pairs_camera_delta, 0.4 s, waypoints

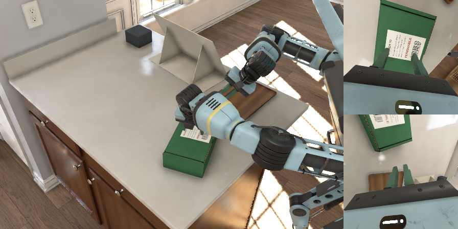R 206 -77 1278, -54 49 69, -77 -62 -17, 15. L 81 56 1221, 11 53 84, 94 23 -26, 60. Base. Camera 969, 0 -75 -66

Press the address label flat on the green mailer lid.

R: position x=-1 y=+1 z=-1 rotation rx=+0.0 ry=+0.5 rz=+0.0 grip=-1 | L: position x=+3 y=+13 z=+30 rotation rx=+0.2 ry=+0.0 rz=+0.0 | base forward=+0 left=+0 turn_left=+0.0
